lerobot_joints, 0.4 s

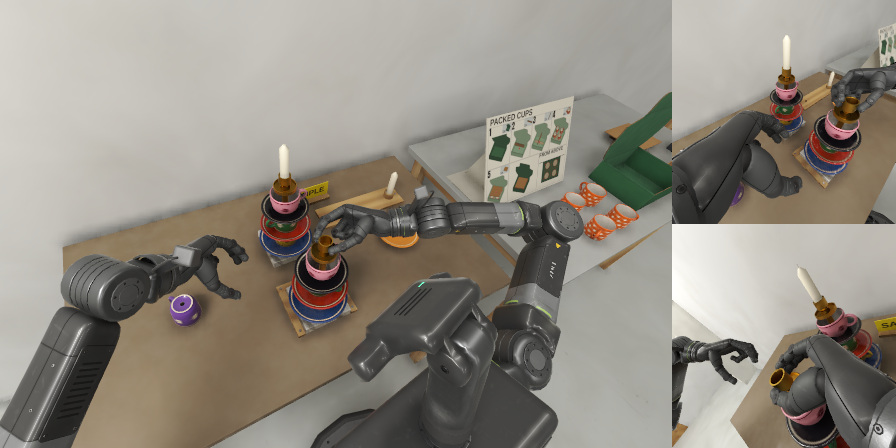R joints 132 66 -96 131 -90 18 -81, 463 -47 260, -12 96 -25, 99 12 0, 26, tips 16 26 124, 24 67 126, 7 68 126, -10 42 56, -22 42 51. L joints 127 58 -76 104 121 -68 34, 490 133 251, -29 -50 -82, -87 50 0, 60, tips 15 -9 124, 24 -84 126, 7 -84 125, -10 -41 66, -21 -39 59. Torso joints 97. Base. Camera 158 210 786, 48 -43 -76, -57 -81 10
{"right_j1.pos": 132.5, "right_j2.pos": 66.4, "right_j3.pos": -96.3, "right_j4.pos": 131.0, "right_j5.pos": -90.2, "right_j6.pos": 18.4, "right_j7.pos": -80.6, "right_grip.pos": 27, "right_thumb_x.pos": 15.6, "right_thumb_y.pos": 26.0, "right_thumb_z.pos": 124.1, "right_index_x.pos": 24.4, "right_index_y.pos": 66.7, "right_index_z.pos": 125.9, "right_middle_x.pos": 7.1, "right_middle_y.pos": 68.0, "right_middle_z.pos": 125.8, "right_ring_x.pos": -10.3, "right_ring_y.pos": 42.2, "right_ring_z.pos": 56.1, "right_little_x.pos": -21.8, "right_little_y.pos": 41.6, "right_little_z.pos": 50.6, "left_j1.pos": 126.6, "left_j2.pos": 58.1, "left_j3.pos": -75.7, "left_j4.pos": 104.2, "left_j5.pos": 121.0, "left_j6.pos": -68.4, "left_j7.pos": 34.2, "left_grip.pos": 62, "left_thumb_x.pos": 14.8, "left_thumb_y.pos": -9.2, "left_thumb_z.pos": 124.5, "left_index_x.pos": 23.8, "left_index_y.pos": -84.3, "left_index_z.pos": 125.5, "left_middle_x.pos": 6.5, "left_middle_y.pos": -84.1, "left_middle_z.pos": 125.3, "left_ring_x.pos": -9.7, "left_ring_y.pos": -40.7, "left_ring_z.pos": 66.0, "left_little_x.pos": -21.4, "left_little_y.pos": -38.9, "left_little_z.pos": 59.3, "t1.pos": 96.6, "forward.pos": 0.0, "left.pos": 0.0, "turn_left.pos": 0.0}

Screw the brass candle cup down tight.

{"right_j1.pos": 132.5, "right_j2.pos": 66.5, "right_j3.pos": -96.2, "right_j4.pos": 130.9, "right_j5.pos": -89.9, "right_j6.pos": 18.6, "right_j7.pos": -80.9, "right_grip.pos": 40, "right_thumb_x.pos": 15.6, "right_thumb_y.pos": 20.5, "right_thumb_z.pos": 124.1, "right_index_x.pos": 23.0, "right_index_y.pos": 73.7, "right_index_z.pos": 125.1, "right_middle_x.pos": 6.6, "right_middle_y.pos": 73.5, "right_middle_z.pos": 124.8, "right_ring_x.pos": -10.3, "right_ring_y.pos": 40.0, "right_ring_z.pos": 62.1, "right_little_x.pos": -21.5, "right_little_y.pos": 39.6, "right_little_z.pos": 56.5, "left_j1.pos": 126.6, "left_j2.pos": 58.1, "left_j3.pos": -75.7, "left_j4.pos": 104.2, "left_j5.pos": 121.0, "left_j6.pos": -68.4, "left_j7.pos": 34.2, "left_grip.pos": 62, "left_thumb_x.pos": 14.9, "left_thumb_y.pos": -8.6, "left_thumb_z.pos": 124.4, "left_index_x.pos": 23.8, "left_index_y.pos": -83.7, "left_index_z.pos": 125.5, "left_middle_x.pos": 6.5, "left_middle_y.pos": -83.7, "left_middle_z.pos": 125.3, "left_ring_x.pos": -9.8, "left_ring_y.pos": -40.6, "left_ring_z.pos": 66.1, "left_little_x.pos": -20.8, "left_little_y.pos": -38.2, "left_little_z.pos": 58.7, "t1.pos": 96.7, "forward.pos": 0.0, "left.pos": 0.0, "turn_left.pos": 0.0}
